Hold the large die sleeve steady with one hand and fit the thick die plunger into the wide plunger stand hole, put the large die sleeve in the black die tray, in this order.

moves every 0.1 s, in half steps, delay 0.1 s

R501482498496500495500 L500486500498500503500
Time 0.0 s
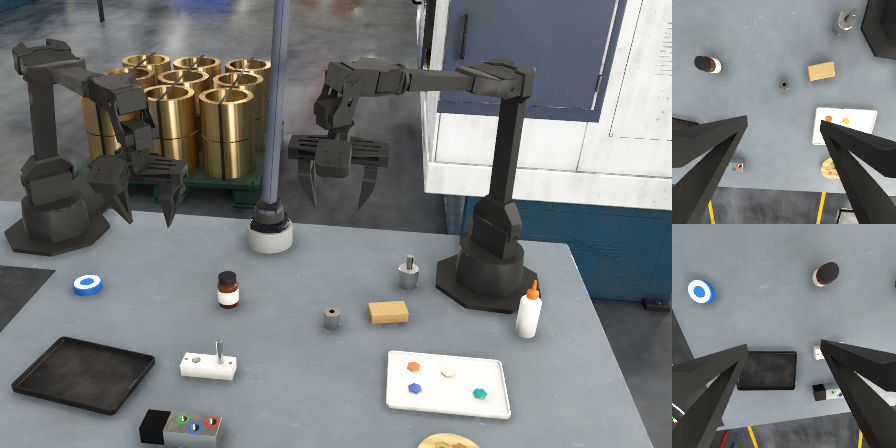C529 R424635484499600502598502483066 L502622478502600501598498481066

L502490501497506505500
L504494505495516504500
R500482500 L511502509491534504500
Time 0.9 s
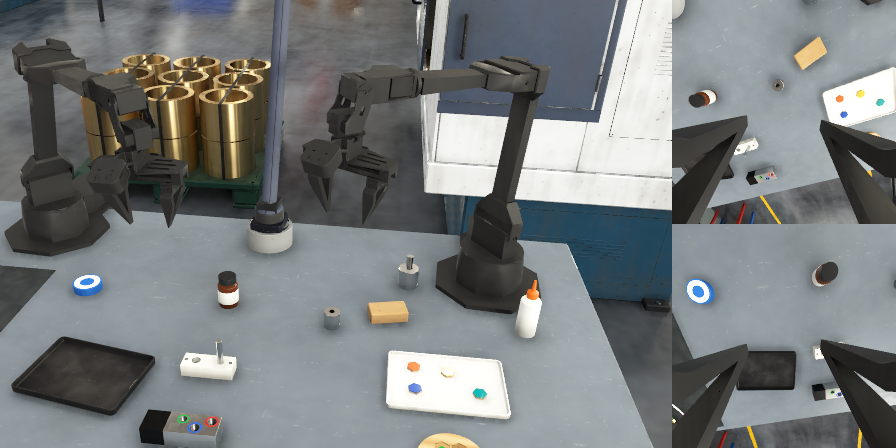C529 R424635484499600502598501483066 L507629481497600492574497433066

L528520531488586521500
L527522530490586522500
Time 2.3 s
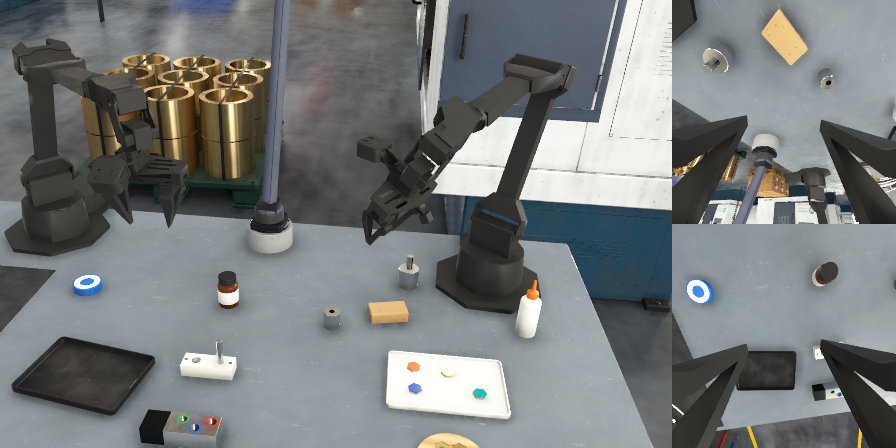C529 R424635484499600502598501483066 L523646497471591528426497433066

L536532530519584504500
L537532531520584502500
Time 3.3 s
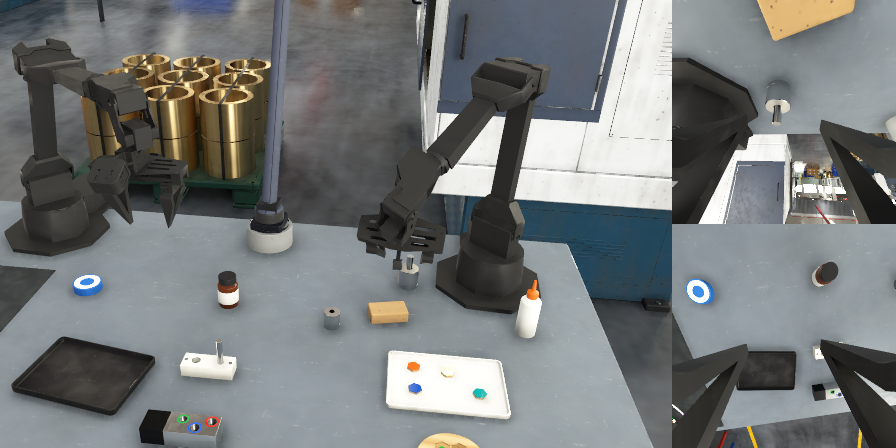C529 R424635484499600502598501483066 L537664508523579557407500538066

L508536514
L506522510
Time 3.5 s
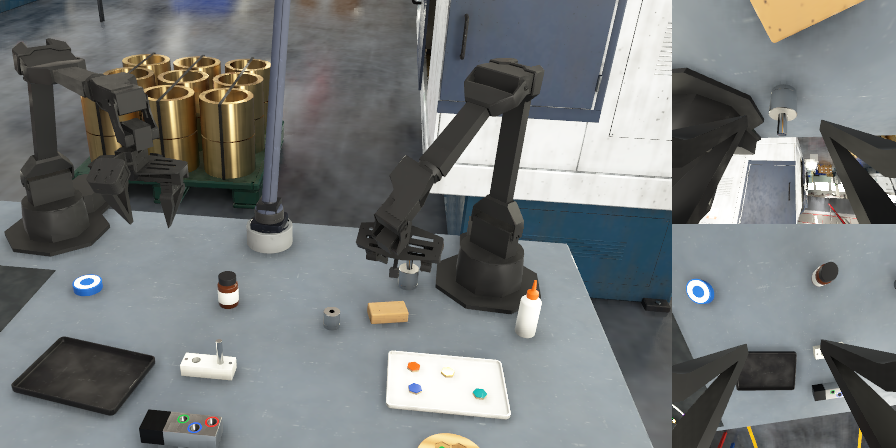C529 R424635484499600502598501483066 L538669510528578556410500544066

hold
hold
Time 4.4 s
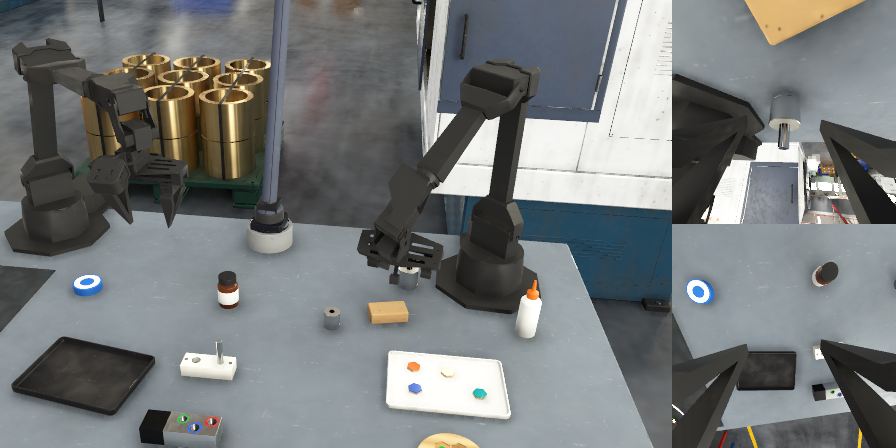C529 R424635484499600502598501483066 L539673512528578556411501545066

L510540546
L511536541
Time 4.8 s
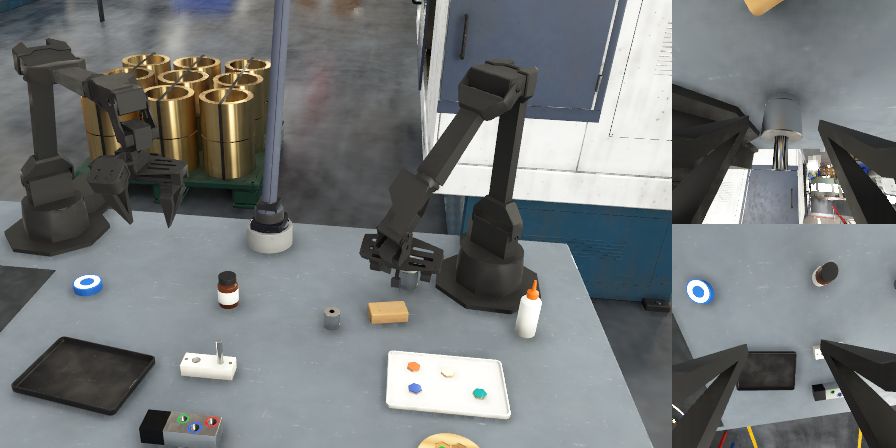C529 R424635484499600502598501483066 L540679518528579555411500545063

L505514519
hold
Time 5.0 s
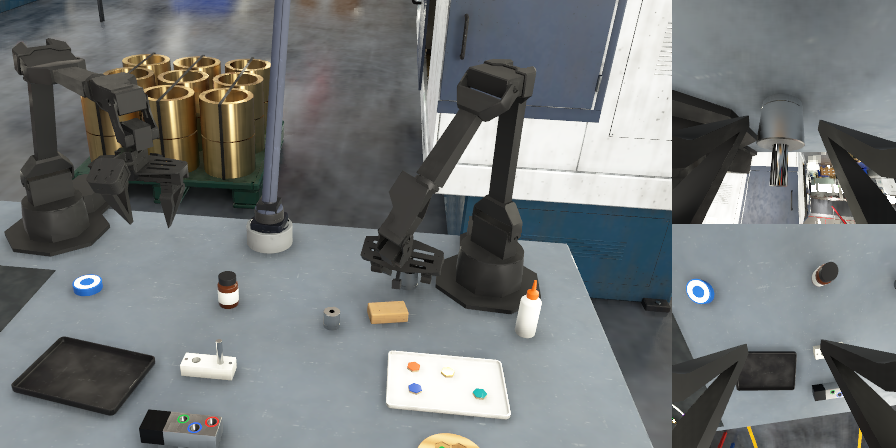C529 R424635484499600502598501483066 L541681520527579555411499545063

L500502507502502501500
hold
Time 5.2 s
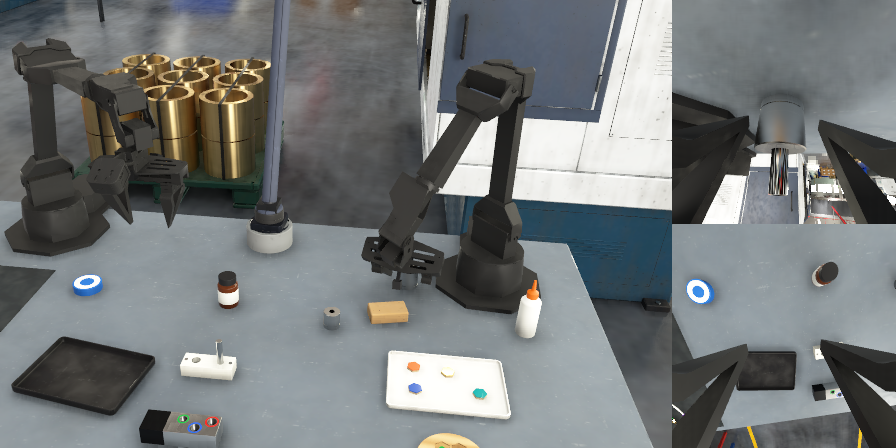C529 R424635484499600502598501483066 L541682521527579555411499545063

L500500504502502501460
L500500504502502501460
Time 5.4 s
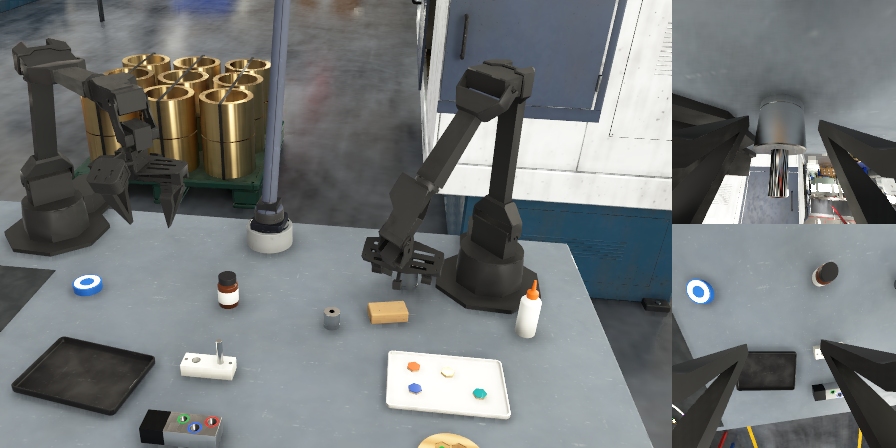C529 R424635484499600502598501483066 L541682521527579555411499545063

L500498504502502501460
L500498504502502501460
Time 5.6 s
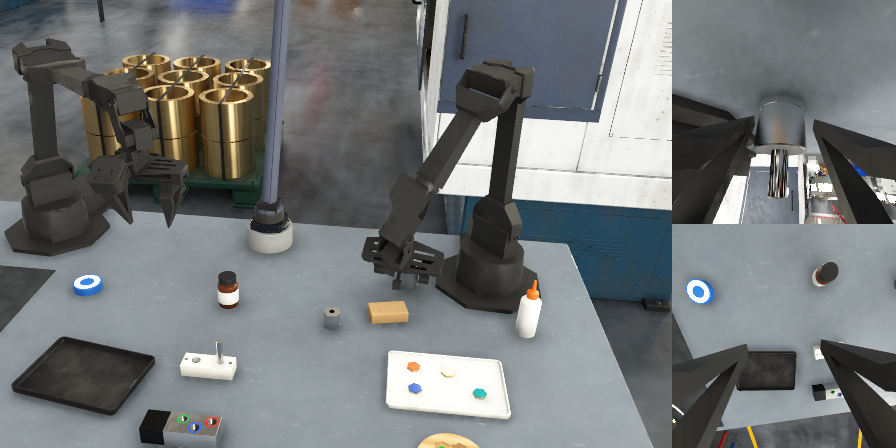C529 R424635484499600502598501483066 L541682521527579556411499545049

L500498504500502500460
L500498504500502500490
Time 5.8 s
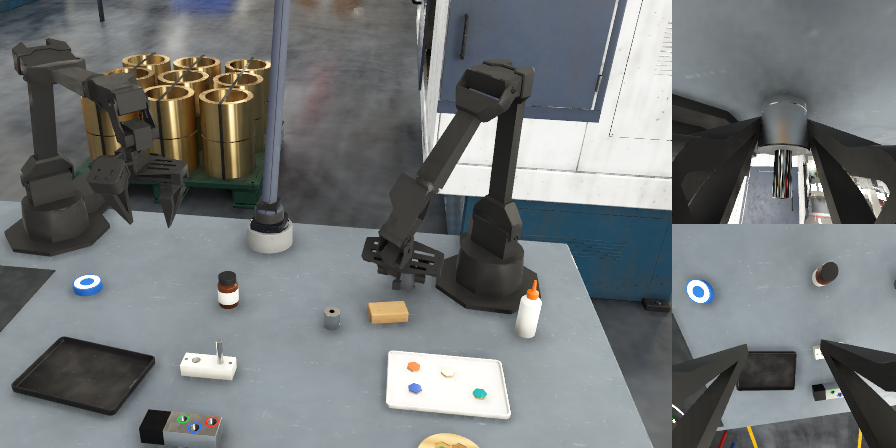C529 R424635484499600502598501483066 L541682521527579556411499546039

L500498504500502500490
L500498504500502500490
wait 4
R498484499492496498500 L498488503
R497488498489490498500 L495476501499500502500
R493492500482480499500 L488454497499498502500
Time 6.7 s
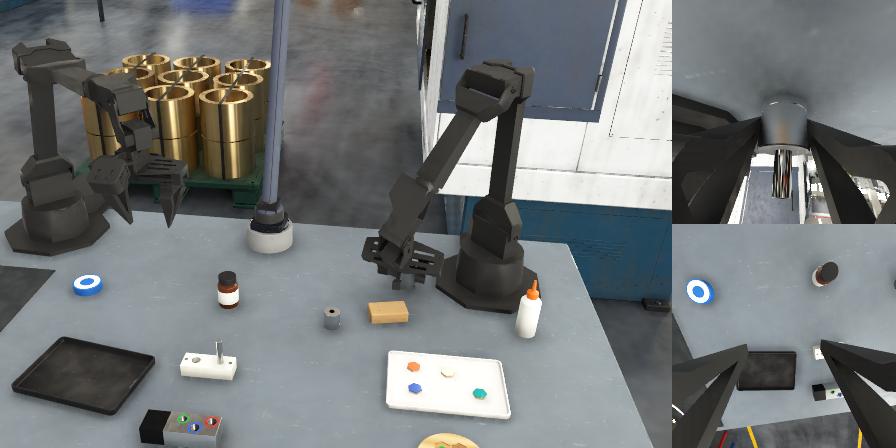C529 R424635484499600502598501483066 L542682521528578556411499546039

R491490504478470498500 L476432490497494505500
R490484506472464497500 L453414481496488507500
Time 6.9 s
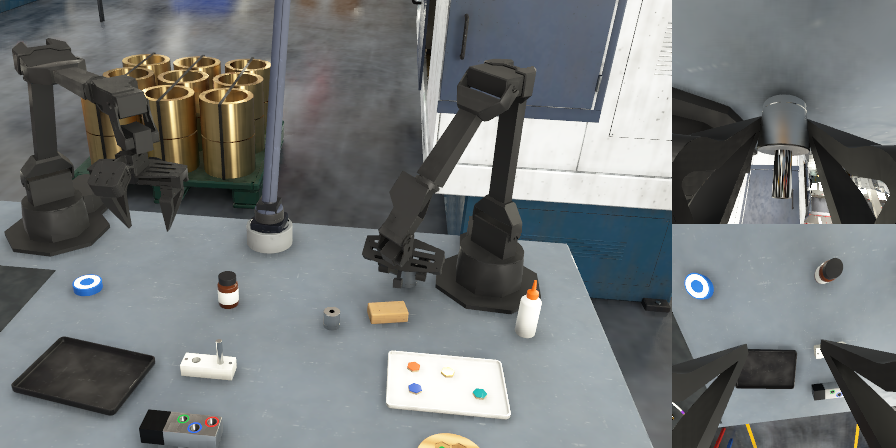C529 R423637483498600499599502486066 L542680521528578556411500546039

R487482506468460495500 L432404474496480507500
R485482505466458494500 L409398469498468508500
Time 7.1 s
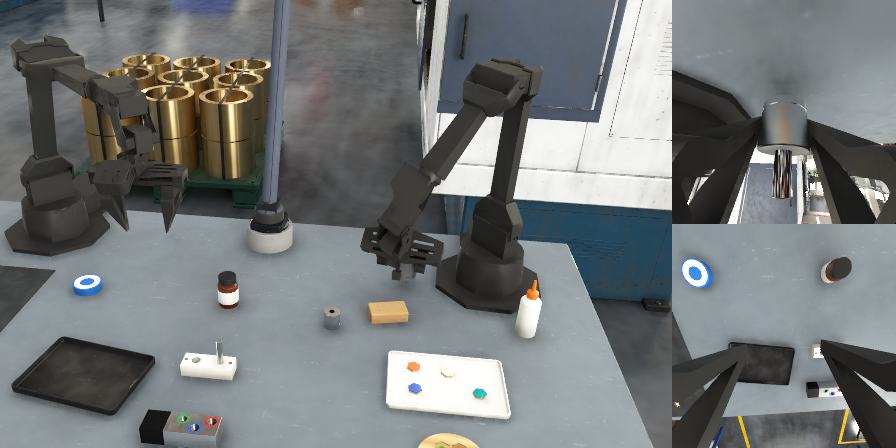C529 R423638483498600494600502496066 L540675520527579556410500544039

R485482505467458492500 L393396465498458508500
R488482505467458492500 L381402462499452509500
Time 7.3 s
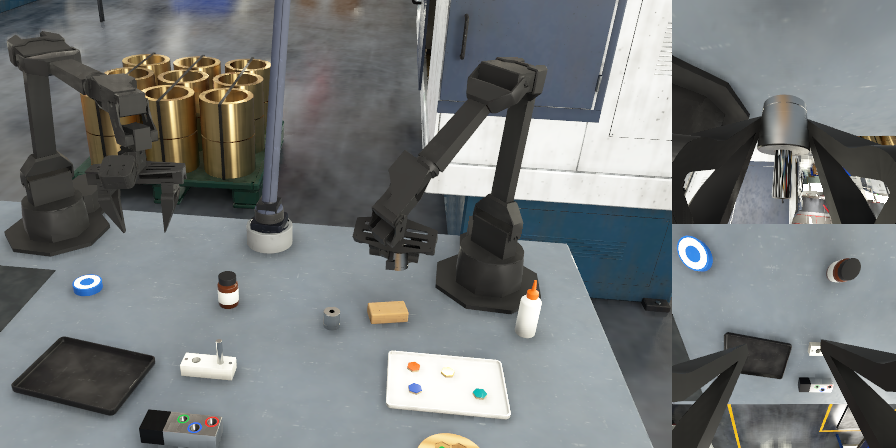C529 R421638484500599484600502510066 L532667518522579557406500535039

R488482505467458490500 L372412461499450509500
R488484505468458488500 L368434459499450509500
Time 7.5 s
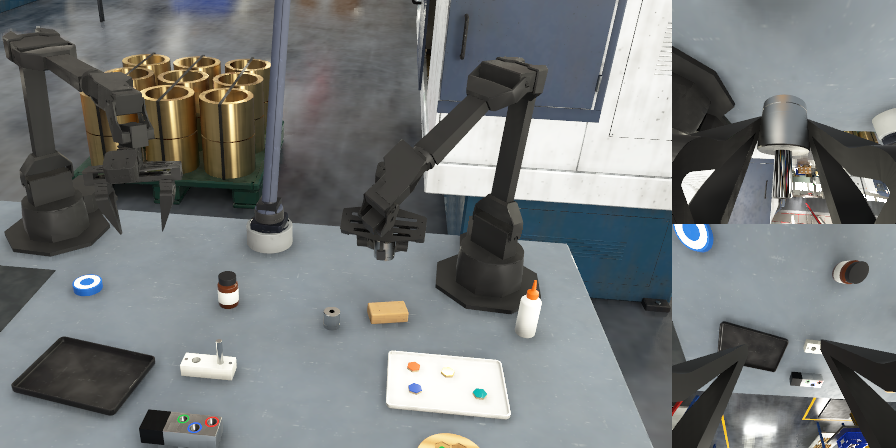C529 R420639484503597477598502521066 L524660515513580559402500522039

R490484506469458486500 L364454459502450508500
R488484505470458484500 L360468457502448508500
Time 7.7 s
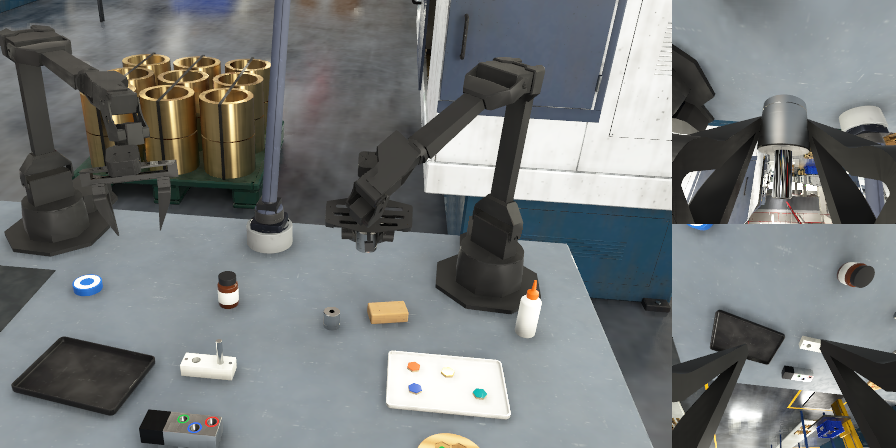C529 R419639484509595470595502532066 L514656512505580560400499509039

R487484502470460484500 L357476455501448510500
R484484500471460483500 L357480455500448512500
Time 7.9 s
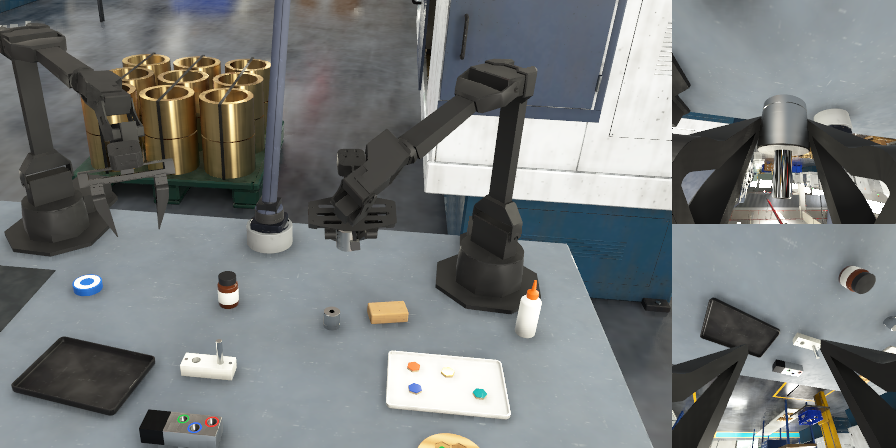C529 R419640485513593466591502541066 L507655510498580560400499498039

R486486501472460481500 L356480457498448511500
R487486502474460478500 L357478459498448511500
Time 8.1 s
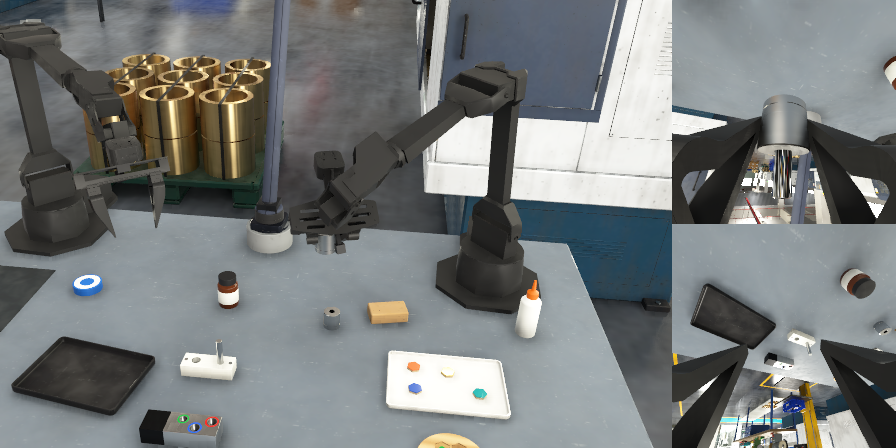C529 R418640485523589461584502554066 L494655505486580559402498480039

R487486502475462476500 L355476463498448511500
R487486502476462474500 L355474463500450512500
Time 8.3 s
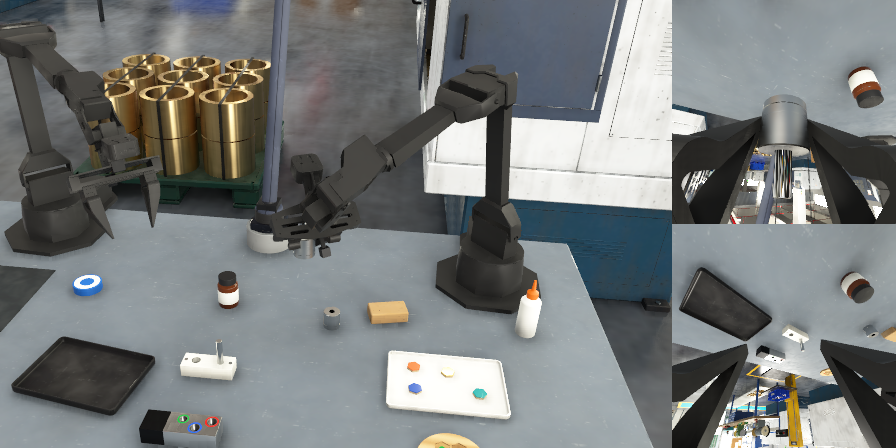C529 R417640485529587460579502562066 L486655503480580557405498469039

R486486504476464474500 L355472463499450513500
R486486504479464473500 L356470461499450513500
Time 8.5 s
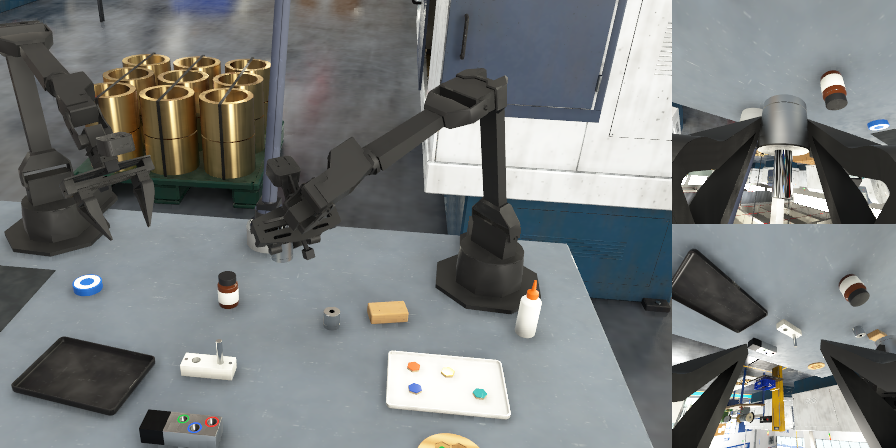C529 R416641486539583459571502571066 L476655500472580553411498455039

R486486504481464473500 L357470459497450512500
R487486502482466471500 L357478459497450512500
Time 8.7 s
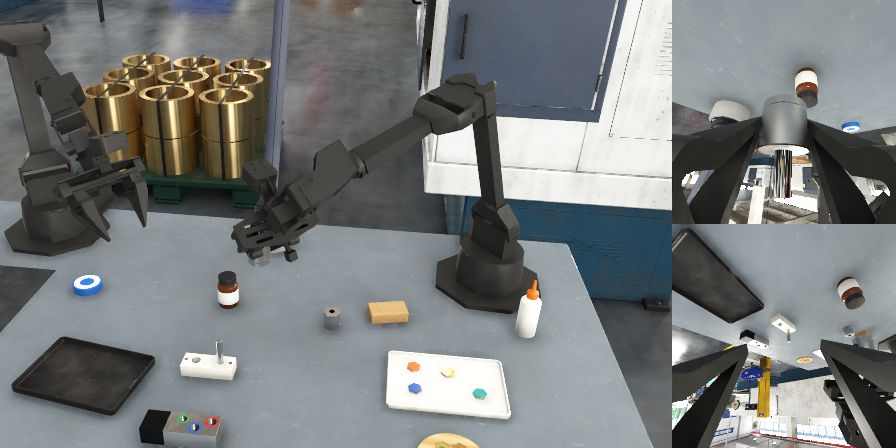C529 R415641486548578460562503579066 L466656496464580548418497443039

R489490503486466469500 L358490458497450512500
R491502504488470470500 L360510457496452514500
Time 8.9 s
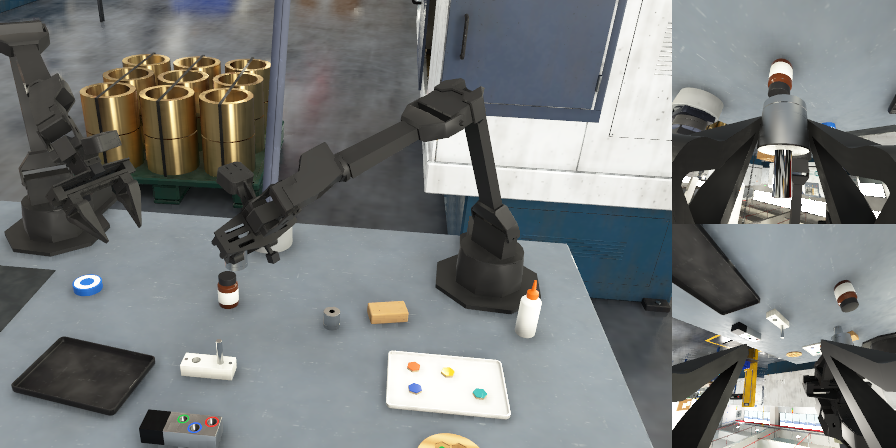C529 R414642487557573463552503586066 L456656493457580542427497432039

R494522506491472472500 L364524459496454514500
R497558505495478474500 L372534461496458514500
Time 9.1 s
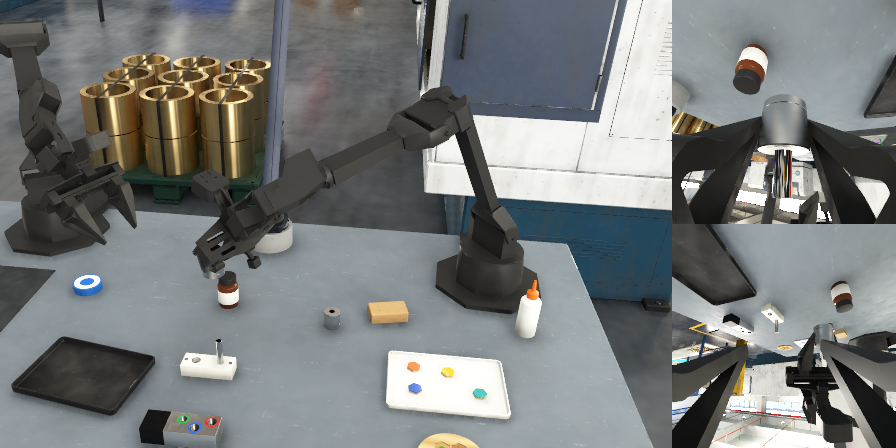C529 R413642487566567466542504590066 L446659489451580536437496422039

R502588504499484478500 L385538467496462514500
R506606501500490481500 L410536475496474514500
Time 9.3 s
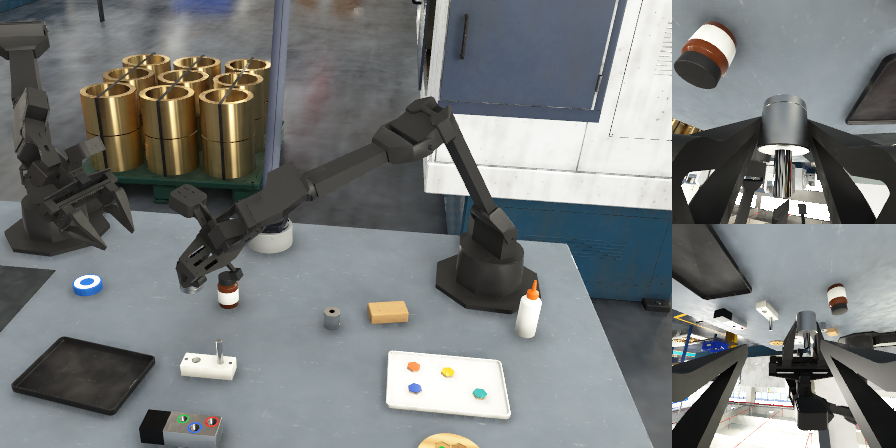C529 R413646488572562470535505594066 L437665486446579529447495415039

R512610500502492485500 L436534486496484511500
R522598494503496488500 L458524492
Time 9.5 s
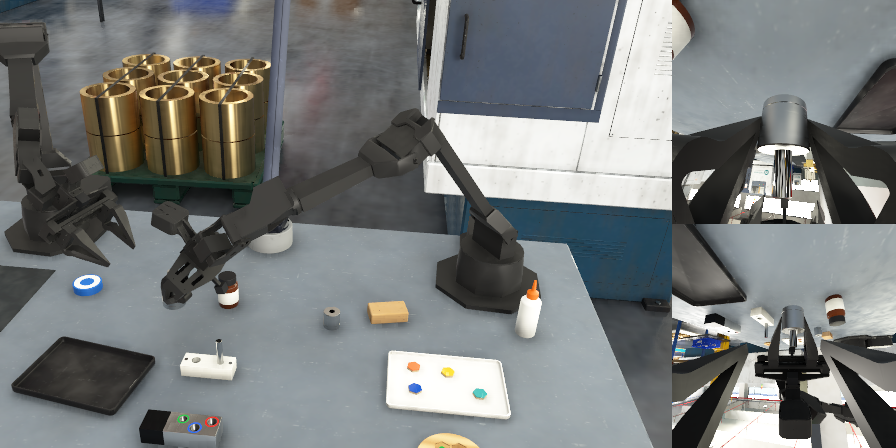C529 R413654488576559473530504595066 L430672484443579524455495411039

R529580490503498490500 L470514496
R532556489 L475502499
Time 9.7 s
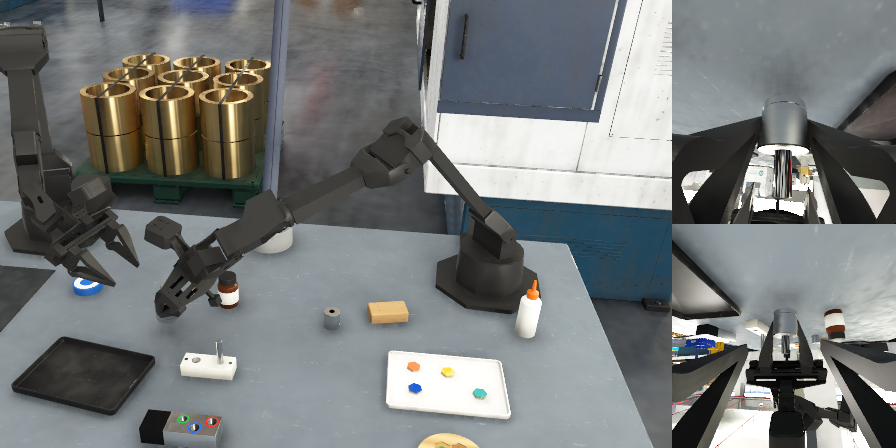C529 R415665488579556476528503596066 L428679483443579521458494409039

R532534493 L477492500
R525512494 L480486502
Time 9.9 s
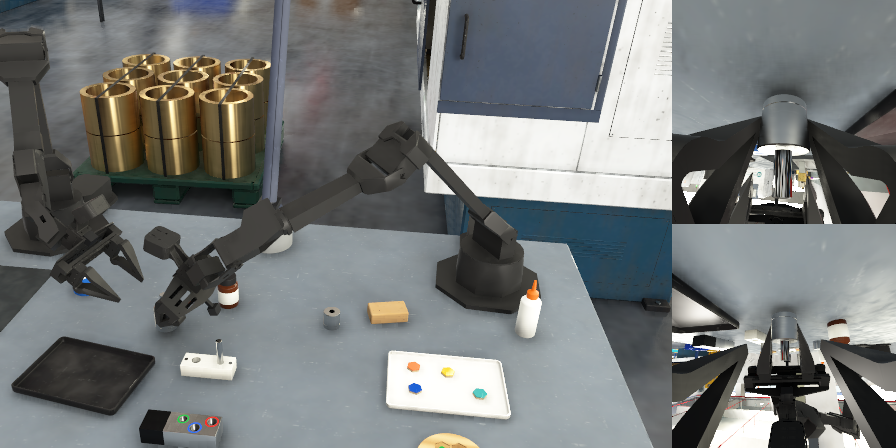C529 R417670488580556476528501596066 L427682482443579521458494409039

L482480503
R512490488495500497500
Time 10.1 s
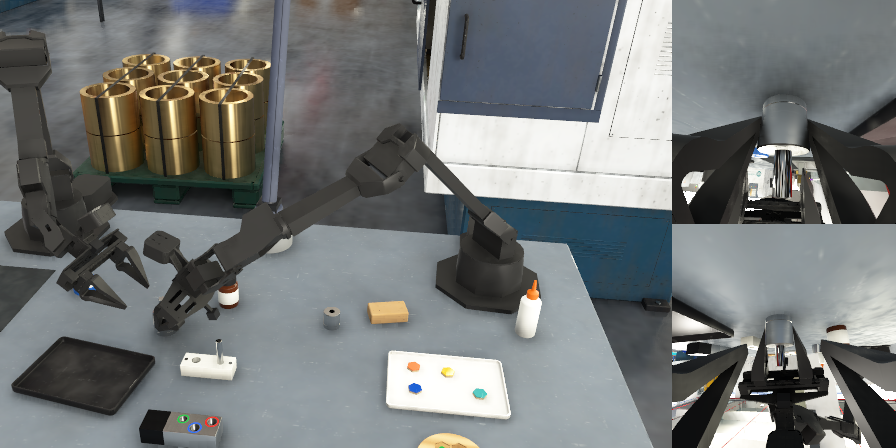C529 R418672488580556477528500596066 L426683482442578521459493409039

hold
hold
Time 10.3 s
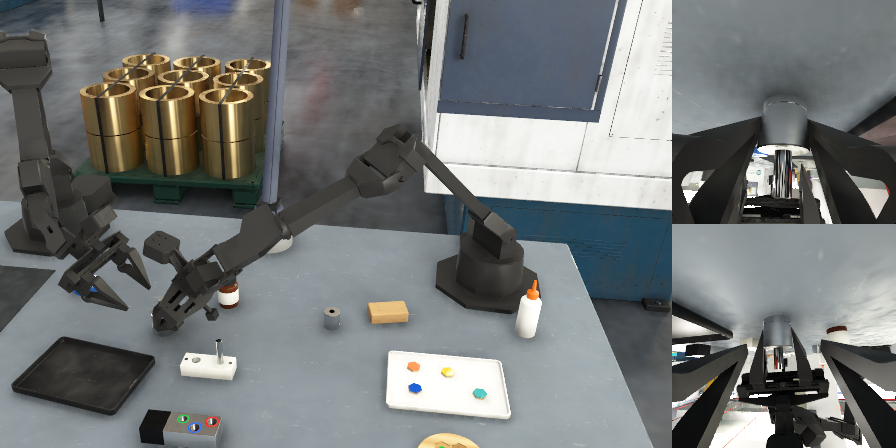C529 R419673488580556477528500596066 L426683482441578521459493409039

R508486491495500497500
hold
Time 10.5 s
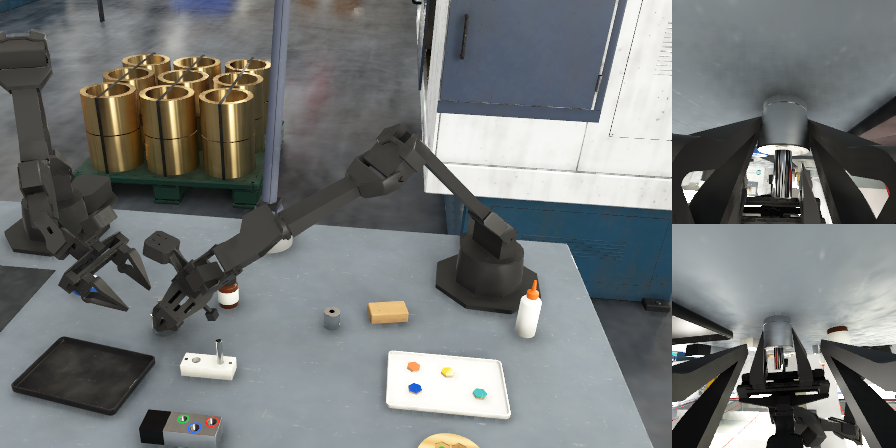C529 R419673488580556477528500596066 L426683482441578521459493409039

hold
L488476505499500506527
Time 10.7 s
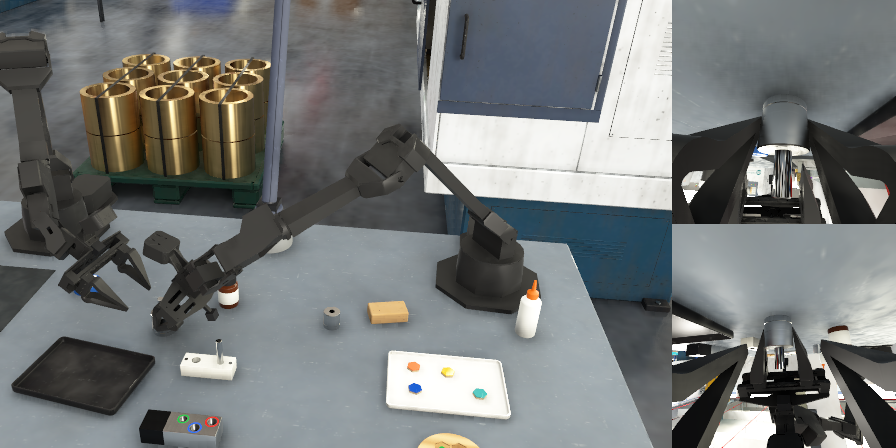C529 R419673488580555476528500596066 L426683482441578521459493409039

L488474505
L490470506
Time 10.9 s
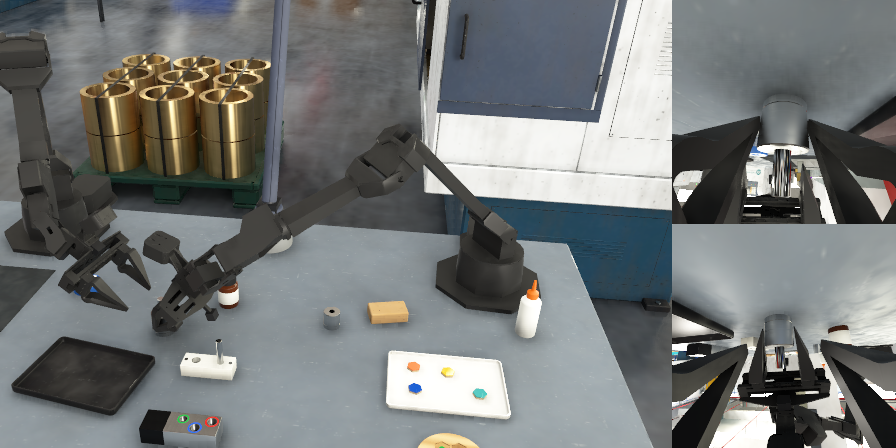C529 R419673488580555476529500596066 L426683482441578521459493409048

L491468504
L496460502
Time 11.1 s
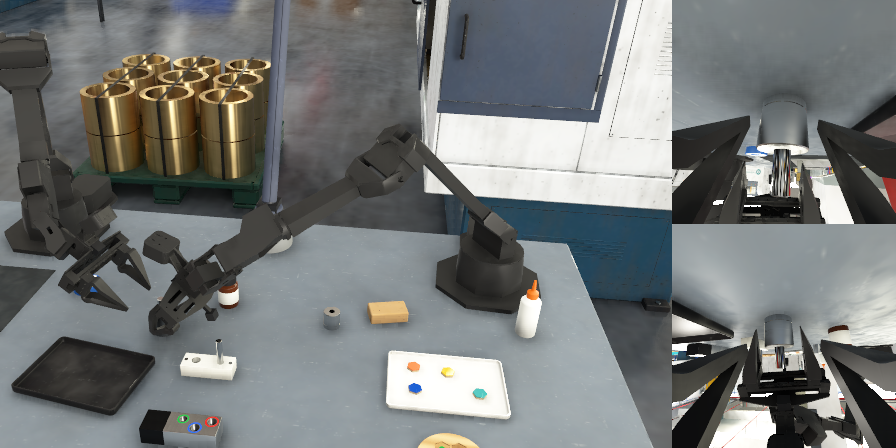C529 R419673488580555476529500596066 L426683482441578520459493409066

L503450499
L517430491
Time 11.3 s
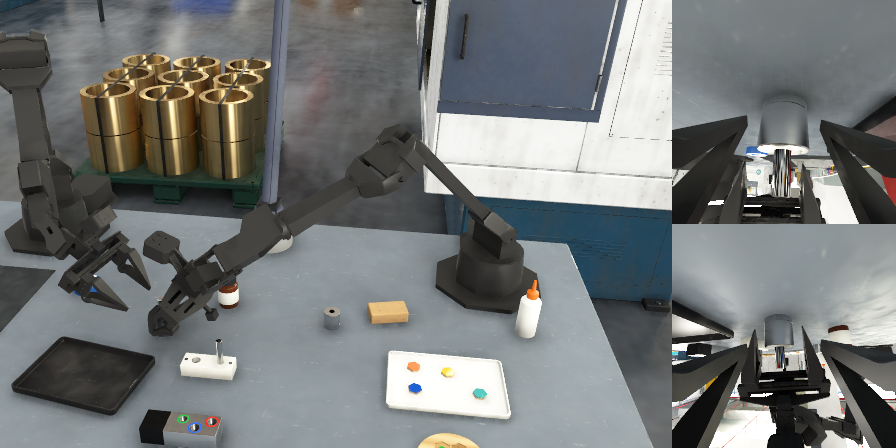C529 R419673488580555476529500596066 L426683482441578521459493409066

L528406480497500505492
L534390469
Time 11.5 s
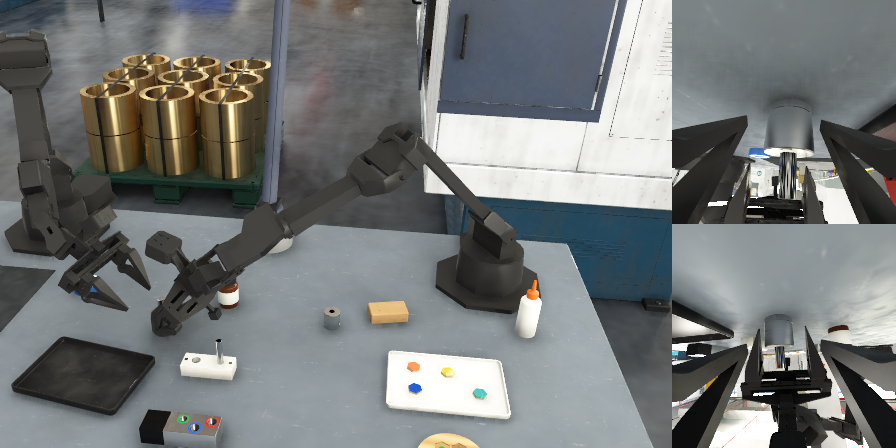C529 R419673488580555476529500596066 L428682483442579522458494409066

L536392463496498507480
L530408469
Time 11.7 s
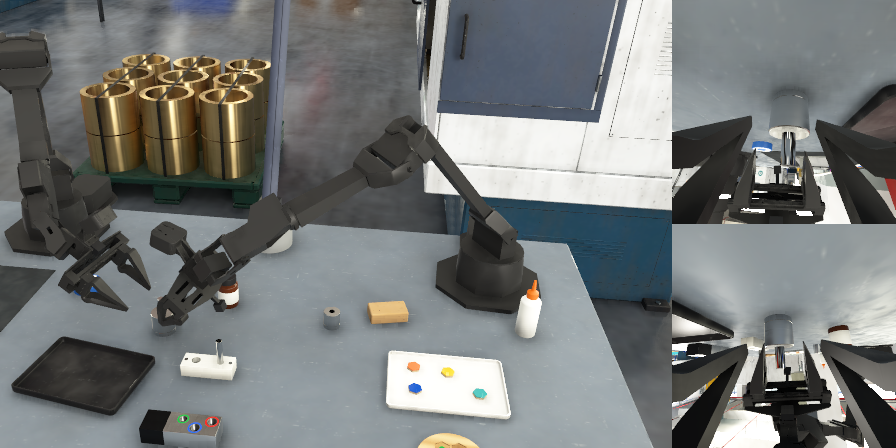C529 R419673488580555476529500596066 L431677481443579522458494410054

L522422478496498507487
L513436487
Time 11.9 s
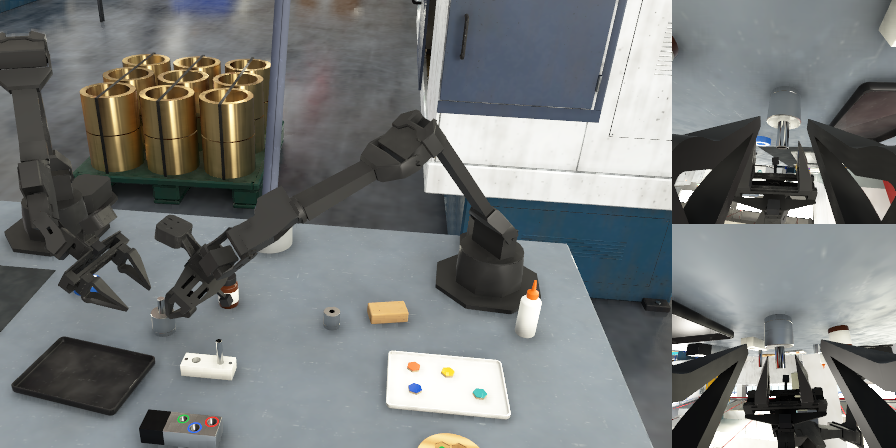C529 R419673488580555476529500596066 L434672479443579521458494409036

L507442492
L502448492
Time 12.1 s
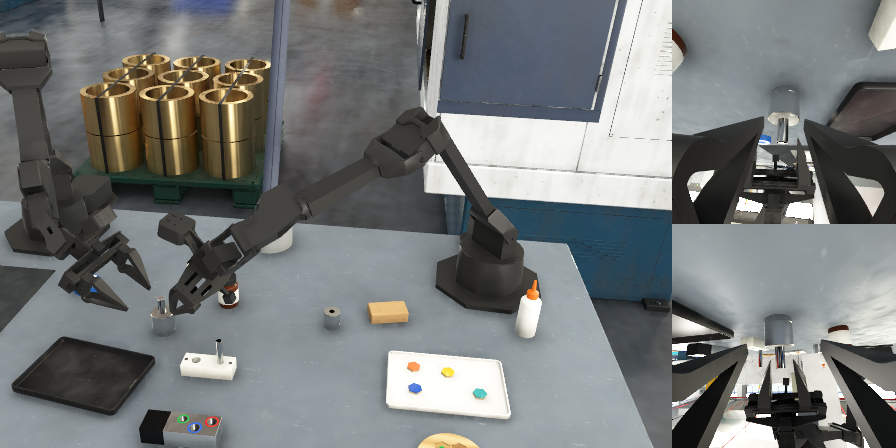C529 R419673488580555476529500596066 L435672479443579521458494409036

hold
hold
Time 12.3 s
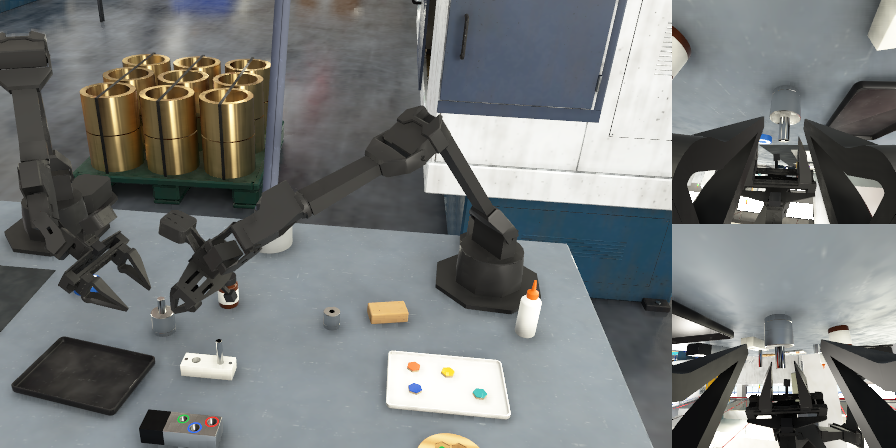C529 R419673488580555476529500596066 L435671479443579521458494409036

hold
R512488488
R520490482
R535496472
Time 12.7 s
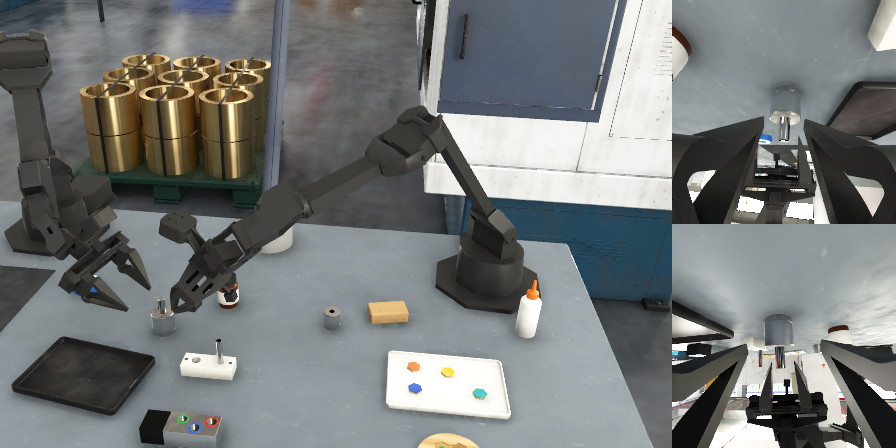C529 R419673487580555476528500596066 L435671479443579521458494409036

R548502466493500496497
R561508464
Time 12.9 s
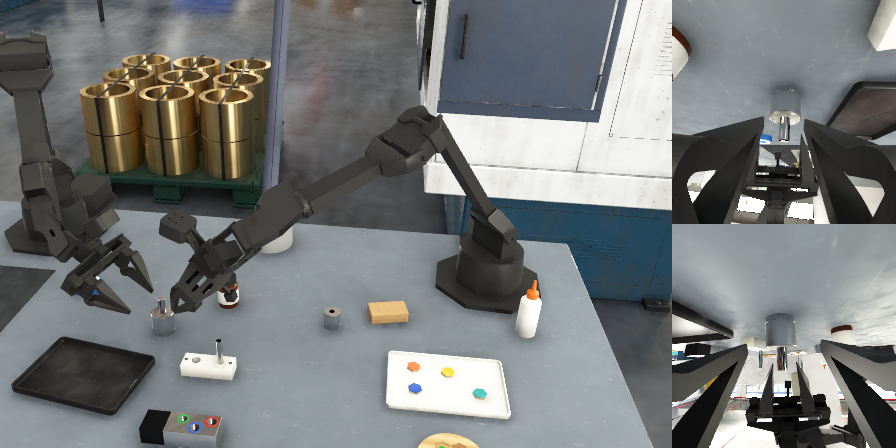C529 R422674485580555476529500596063 L435671479443579521458494409036

R567510465492500498500
R565510469
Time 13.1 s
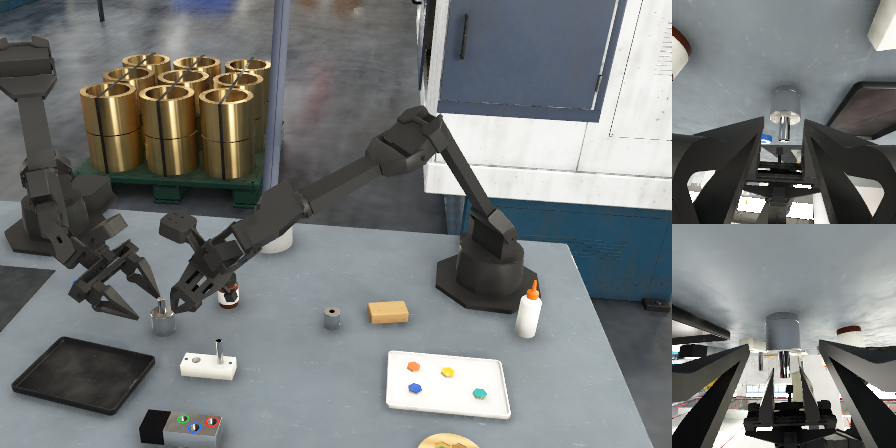C529 R425675484580555476529501596063 L435671479443579521458494409036

R557506474
R543502479
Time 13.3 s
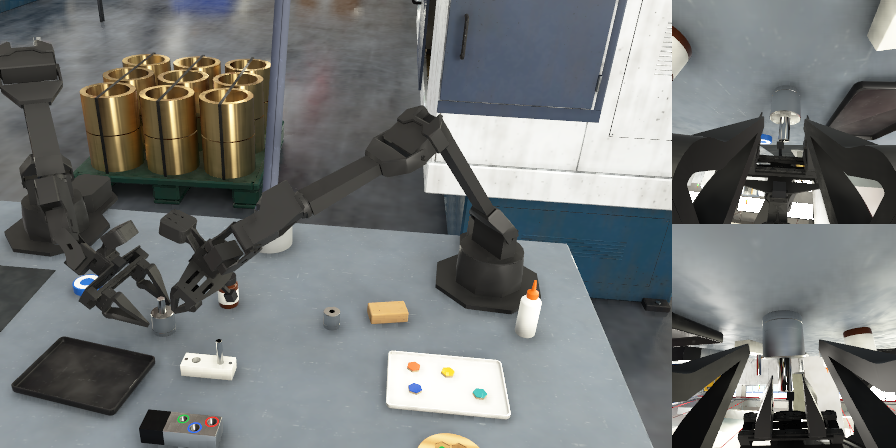C529 R429677482580555475529502596063 L435671479443579521458494409036

R532496482
hold
